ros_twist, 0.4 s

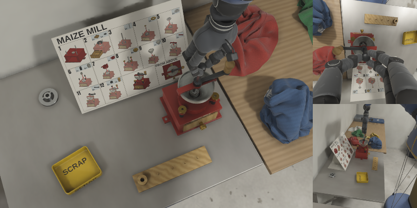R 626 -291 314, 2 13 -99, 13 98 13, 11, tips 0 -18 176, 15 17 178, -15 14 177. Base. Camera 249 67 1213, 35 -19 -92, -50 -86 -1

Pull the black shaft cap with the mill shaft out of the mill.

twist: {linear: {x: 0.000, y: -0.004, z: 0.135}, angular: {x: 0.00, y: 0.00, z: 0.00}}
gripper: {position: 0.000}
thumb: {thumb_x: 0.000, thumb_y: 0.000, thumb_z: 0.000}
index: {index_x: 0.000, index_y: 0.000, index_z: 0.000}
middle: {middle_x: 0.000, middle_y: 0.000, middle_z: 0.000}
cmd_vel: {linear: {x: 0.000, y: 0.000}, angular: {z: 0.000}}
